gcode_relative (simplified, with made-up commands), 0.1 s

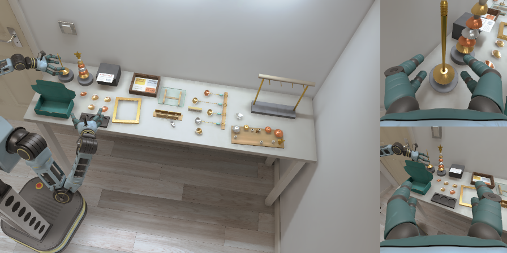R 332 -330 273, 76 56 -34, 59 -81 0, 112, tips 19 -66 131, 19 66 131, -19 66 131, -19 -66 131. L 651 84 108, 66 -56 -50, -65 -76 -1, 71, tips 19 44 131, 19 -44 131, -19 -44 131, -19 44 131. Base. Camera -331 -1035 1608, 51 15 -85, 38 -92 6

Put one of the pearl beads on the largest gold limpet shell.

T2 G91 G1 X-1.6 Y1.1 Z22.6 A0.0 B0.0 C0.0 S71.6
